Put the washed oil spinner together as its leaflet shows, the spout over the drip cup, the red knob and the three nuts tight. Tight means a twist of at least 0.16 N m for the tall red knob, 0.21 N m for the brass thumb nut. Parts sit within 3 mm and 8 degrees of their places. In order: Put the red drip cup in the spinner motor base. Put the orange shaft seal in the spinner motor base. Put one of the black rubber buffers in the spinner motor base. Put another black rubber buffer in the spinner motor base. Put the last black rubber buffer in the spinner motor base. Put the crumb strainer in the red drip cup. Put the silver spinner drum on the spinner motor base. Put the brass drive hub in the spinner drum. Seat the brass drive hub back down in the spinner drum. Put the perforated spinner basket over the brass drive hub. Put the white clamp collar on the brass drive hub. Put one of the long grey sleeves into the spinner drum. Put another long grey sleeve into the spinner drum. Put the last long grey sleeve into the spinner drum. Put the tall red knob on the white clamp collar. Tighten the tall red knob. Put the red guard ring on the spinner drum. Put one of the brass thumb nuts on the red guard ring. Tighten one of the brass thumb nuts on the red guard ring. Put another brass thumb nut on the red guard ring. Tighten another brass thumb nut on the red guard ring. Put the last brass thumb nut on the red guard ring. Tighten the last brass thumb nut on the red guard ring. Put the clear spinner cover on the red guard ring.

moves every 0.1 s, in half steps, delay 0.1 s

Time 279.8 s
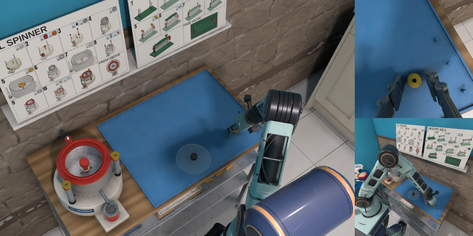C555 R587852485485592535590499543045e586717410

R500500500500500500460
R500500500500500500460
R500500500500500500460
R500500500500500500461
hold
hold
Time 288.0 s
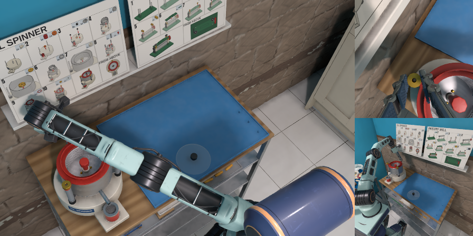C555 R424802440506593537599500484029e499747375

hold
R498498498500496500500
R500500500500486500500
R502500500500474500500
R500498500500458502500
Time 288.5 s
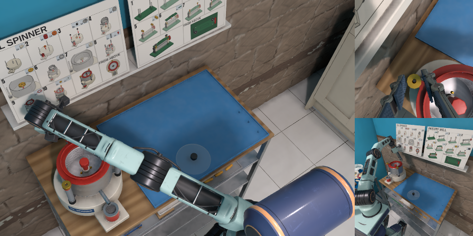C555 R425802440505593536599500488036e499745375

R500498500500442502500
R502498498500428500500
R500498500500420500500
R500498500500414500500
R500498500500416500500
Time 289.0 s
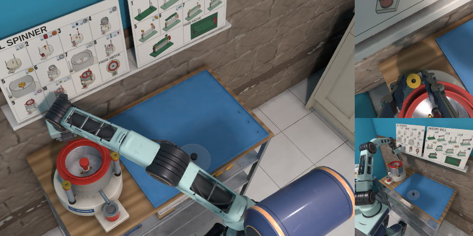C555 R425802440484593534590500544036e511728372

R500498500500416502500
R500498502500416502500
R500498502500414500500
R500500500498414500500
R500500500498414500500
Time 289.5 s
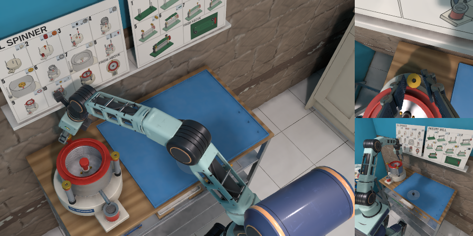C555 R425801441464592513532499595036e523722386

R500500502500414500500
R498500500500424500500
R500502500498434500500
R500502500498450502500
R500502502500464502464
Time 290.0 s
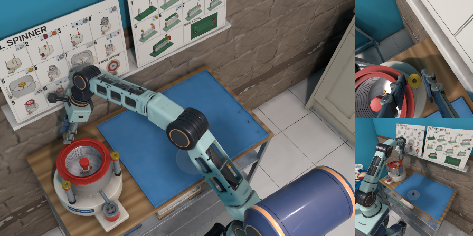C555 R425801441465593486460499592036e522733402

R500500500500482500500
hold
hold
R500500498500502500500
R500500498500512500500
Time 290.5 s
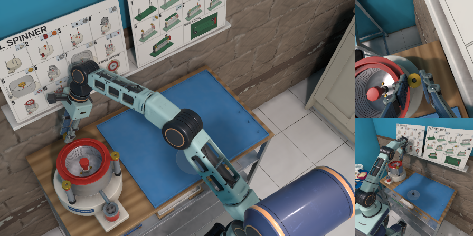C555 R425802441467592480446499584027e520738405

R500500498500526500500
R500500498500544500500
R500500498500558500500
R500500498500570500500e509448442
R500500498500580498500
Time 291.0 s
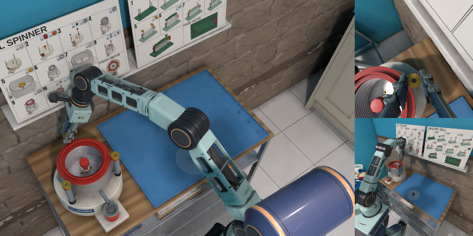C555 R425802441462592491474499597027e524729399

R500502498500586498500
R500502498500586500500
R500502498498586500500
R500502498498586498500
R500502498498586498500
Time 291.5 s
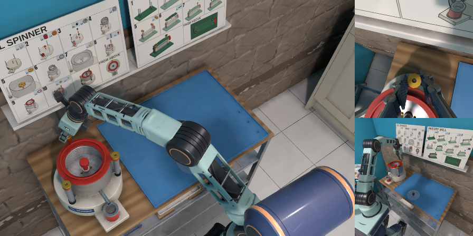C555 R425802441466592519549500587027e521721381

R500502500500586500500
R500502500500586500500
R500502500500582500500
R500500500500576500500
R500500500500566500500
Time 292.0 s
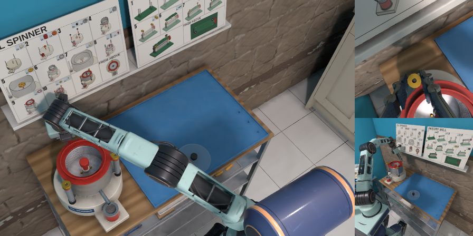C555 R424802440490593536597500526027e507732371

R500500500500552500500
R500500500500534500510
R500500500500518500509
hold
hold
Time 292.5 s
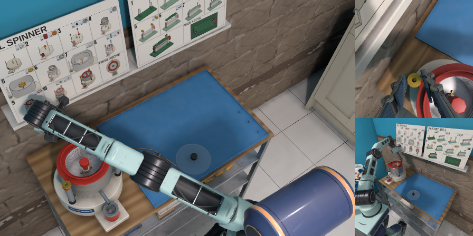C555 R424802440506593537599500485036e499747376

hold
R500500500
hold
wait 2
R500500500500488500500
R502500500500474500500
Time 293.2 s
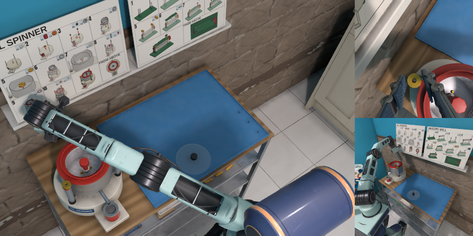C555 R424802440505593537599500486036e499747376

R502498498500456500500
R500500498500440502500
R500500500500428502500
R502498500500420500500
R502498500500414500500
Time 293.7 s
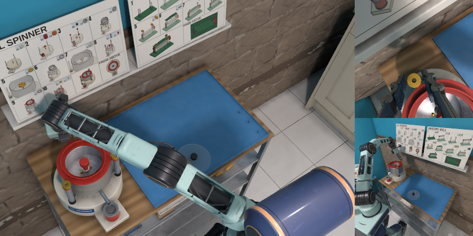C555 R425802440486593535593500537036e508731371

R500498500500416500500
R500500502500416500500
R500500502498416500500
R500500500498414500500
R500498502500414502500
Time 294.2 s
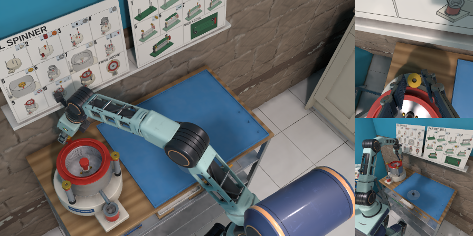C555 R425802440465593516540499592036e521722382

R500500502500412502500
R500500502498414500500
R498500500498424500500
R500500500500434500500
R500500500500450500500
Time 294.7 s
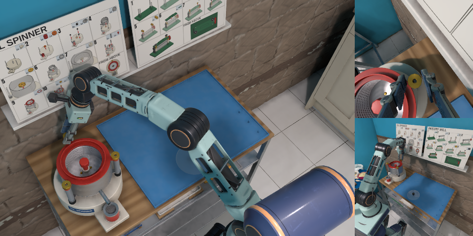C555 R425801441464592488465499594036e523730400

R500502502500464500464
R500502500500482500500
hold
hold
hold
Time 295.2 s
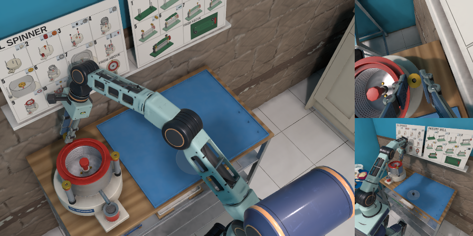C555 R425802441468593481445498584028e520738405

R500500500500512500500
R500500498500526500500
R500500498500544500500
R500500498498560500500
R500500498498570500500
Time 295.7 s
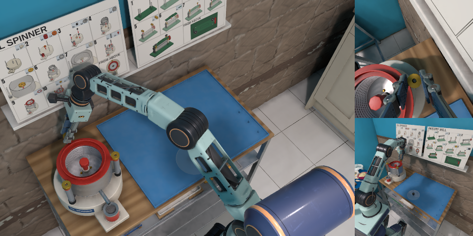C555 R425802441463592489468498595027e523732401

R500500498498580498500
R500500498498584498500e490468428
R502502498498584500500
R502502498498586500500
R502502498498584498500
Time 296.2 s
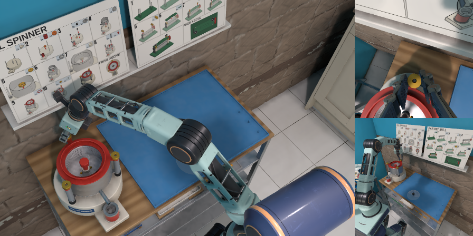C555 R425802441465592517541499591027e523721384

R502502498498586498500
R502502498498586500500
R502502498498586500500
R502500498500586500500
R500500498500576500500
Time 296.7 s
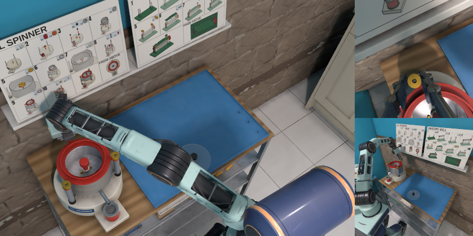C555 R424802440487593536594500533027e510728371

R500500498500566500500
R500500498500552500500
R500500498500536500510
R500500498500518500509
hold
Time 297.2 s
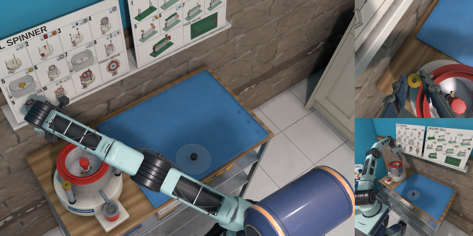C555 R424802440506593537599500485033e499746375

hold
R502502502500498500500
R500500500500488500500
R500500500500474500500
R500498498500456500500
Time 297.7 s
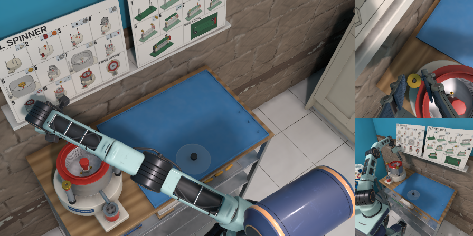C555 R424802440504593537600500491036e499745374

R502498498500440500500
R502498500500428500500
R502500502500420502500
R500500502500416502500
R500498500500414500500
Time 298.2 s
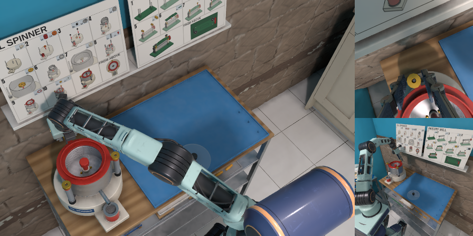C555 R425802440480592533586500551036e511728372

R500498500500416500500
R500500500498416500500
R500498500498416500500
R500498502500414500500
R500500502500414500500
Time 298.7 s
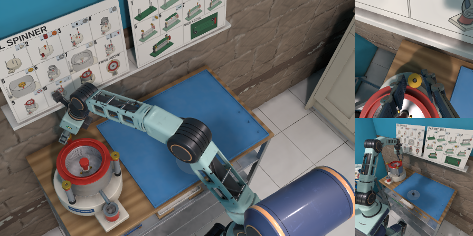C555 R425801440463592510524499597036e523722385

R500500502498416500500
R500502502498422500500
R500502502500432500500
R500502500500450500500
R500502500500466500464
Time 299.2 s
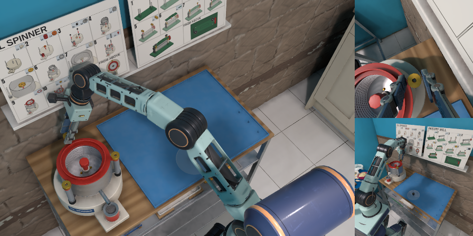C555 R425801441466593484455498589036e522733402

R500500500500482502500
hold
hold
R498500498498514500500
R500500498498528500500
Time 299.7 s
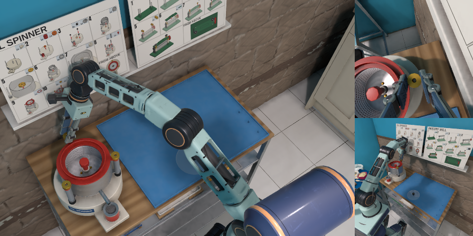C555 R425802441467592481446498584028e520738405

R500500498500544500500
R500500498500560498500
R500500498500572498500
R500500498500582498500
R502500498500582498500
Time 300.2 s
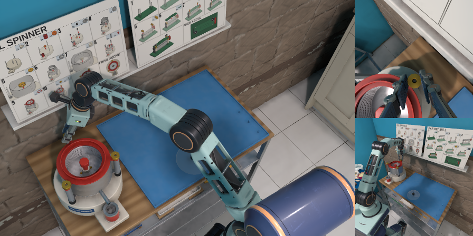C555 R425802441461592500496499600027e525726396

R502500498498584498500
R502500498498586498500e470496429
R502500498498584498500
R502500498500586498500
R502500498500586500500
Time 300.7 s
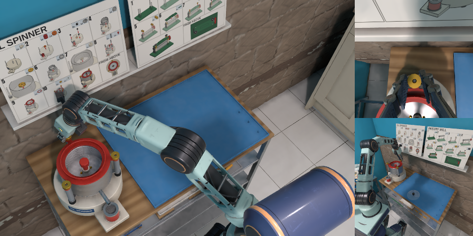C555 R424802441472592526568500573027e519722378

R502500498500586500500
R502500498500586500500
R502500498500576500500
R500500498500564500500
R500500498500550500500
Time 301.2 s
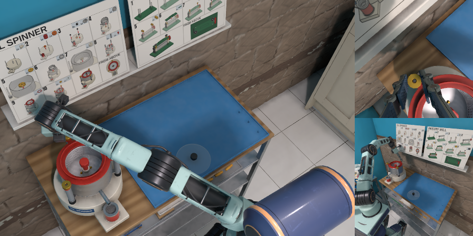C555 R424802440497593538600500506027e505736371

R500500498500534500510
R500500498500518500509
hold
hold
R502500502500498500500
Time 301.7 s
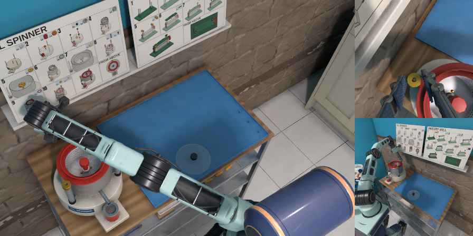C555 R424802440506593537599500485036e499747375

R500500500500488500500
R500500500500474500500
R500498500500456500500
R502498498500440500500
R502498500500428500500
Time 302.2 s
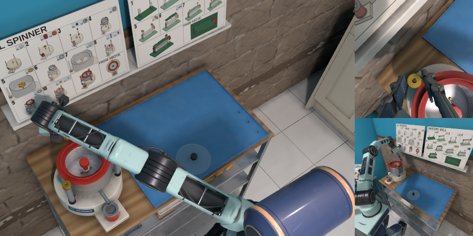C555 R424802440497593537600500509036e502739372

R502500500500420500500
R500500500500416500500
R500498500498416500500
R500498500498414500500
R500500502500414502500
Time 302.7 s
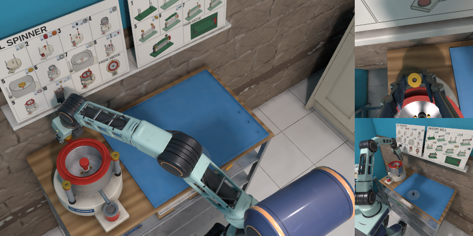C555 R425802440472593526566499575036e517723376

R500500502500414502500
R500498502498414500500
R500498502498414500500
R500500502500416500500
R500502500500422500500
